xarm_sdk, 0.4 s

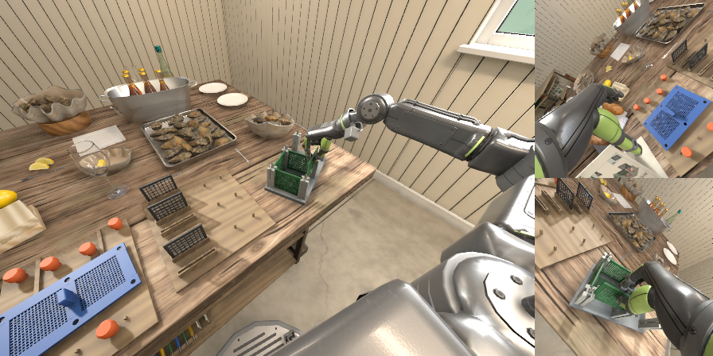R 472 -369 153, 5 5 -100, 84 54 7, 0, tips 14 39 124, 23 51 126, 6 53 125, -10 43 56, -22 41 51. L 353 412 324, 1 -1 -100, -100 0 -1, 96, tips 15 12 123, 21 -106 124, 4 -106 125, -13 -107 122, -28 -104 102. Base. Camera 94 -34 545, 64 -30 -71, -42 -91 0
right.set_servo_cartesian([472.0, -369.4, 153.4, 176.1, -0.7, 123.0])
right.set_gripper_position(0)
right.move_thumb(14.3, 38.6, 123.8)
right.move_index(23.2, 51.5, 125.5)
right.move_middle(5.7, 52.9, 124.7)
right.move_ring(-10.1, 43.3, 55.8)
right.move_little(-21.9, 41.4, 51.0)
left.set_servo_cartesian([353.0, 412.3, 324.1, -179.7, -0.3, -90.1])
left.set_gripper_position(850)
left.move_thumb(15.0, 12.0, 123.1)
left.move_index(21.1, -105.6, 124.2)
left.move_middle(4.0, -106.2, 125.3)
left.move_ring(-12.6, -106.9, 121.5)
left.move_little(-28.2, -104.4, 102.2)
base.move(0.0, 0.0, 0.0)

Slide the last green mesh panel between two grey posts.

right.set_servo_cartesian([471.9, -368.9, 106.5, 176.1, -0.7, 123.0])
right.move_thumb(16.9, 57.1, 116.9)
right.move_index(20.6, 40.4, 120.8)
right.move_middle(5.5, 45.0, 120.9)
right.move_ring(-10.3, 43.6, 55.6)
right.move_little(-21.5, 41.4, 51.0)
left.set_servo_cartesian([353.1, 412.3, 324.0, -179.6, -0.3, -90.1])
base.move(0.1, 0.0, 0.0)
